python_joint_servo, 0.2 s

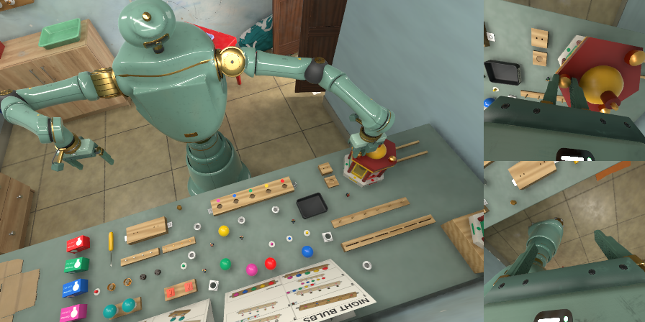R joints 132 76 -110 132 -113 117 -164, 337 -319 309, -1 0 -100, 0 -100 0, 110. L joints 44 78 -33 63 115 -110 -158, 390 675 178, 0 1 -100, -12 99 1, 22. Torso joints 337. Base. Camera 858 261 1042, -51 -4 -86, 11 99 -11
right.servo_j([2.299, 1.333, -1.925, 2.304, -1.980, 2.037, -2.867])
right.gripper.move(0.110)
left.servo_j([0.773, 1.368, -0.569, 1.093, 1.999, -1.920, -2.762])
left.gripper.move(0.022)
torso.move(0.337)
base.move(0.000, 0.000, 0.000)

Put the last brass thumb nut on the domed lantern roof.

left.servo_j([0.767, 1.369, -0.569, 1.092, 1.998, -1.912, -2.773])
left.gripper.move(0.000)
